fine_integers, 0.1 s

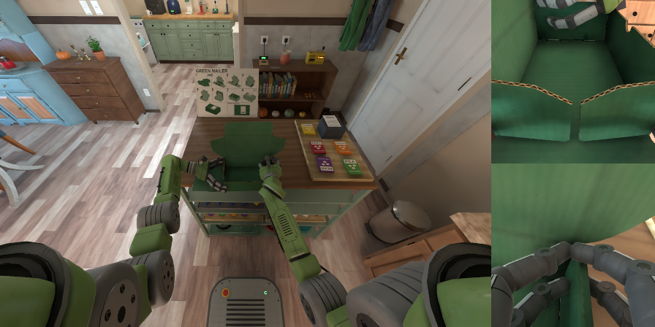R 627 -116 967, 91 -9 -40, 3 -96 29, 0, tips 18 -7 144, 18 5 142, -18 12 147, -18 -10 145. L 576 91 934, 1 -95 -31, -100 -1 0, 126, tips 19 81 140, 18 -79 141, -18 -79 142, -18 81 141. Base. Head 0 50. Camera 105 1 1578, 64 0 -77, 0 -100 0
62729,-11638,96737,24328,2710,15731,0,1839,-740,14444,1842,468,14192,-1842,1213,14676,-1842,-975,14475,57568,9090,93357,14478,-14329,10452,12610,1855,8126,14014,1842,-7881,14111,-1842,-7859,14243,-1842,8136,14132,0,0,0,14,8742

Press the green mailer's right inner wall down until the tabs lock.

62752,-11826,95254,25408,2500,13617,19,1839,-876,14525,1842,784,14472,-1842,665,14429,-1842,-970,14519,57643,9149,93282,14437,-14326,10463,12610,1841,6326,14610,1842,-4878,14907,-1842,-1359,14643,-1842,1432,14635,-4,1,0,27,8742
